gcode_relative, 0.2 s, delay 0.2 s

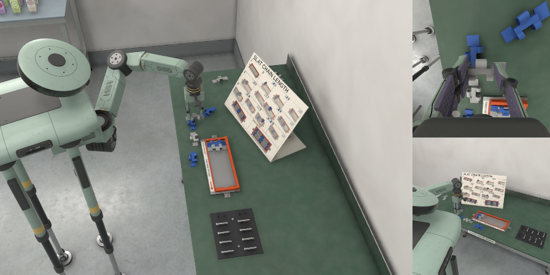R 666 1 949, 0 0 -100, 96 -27 0, 42. Base. Camera 70 -1339 2349, 30 61 -73, 90 -44 -1

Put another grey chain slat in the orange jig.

G91 G1 X-0.1 Y-27.1 Z0.4 A0.0 B-0.4 C20.0 S34.4
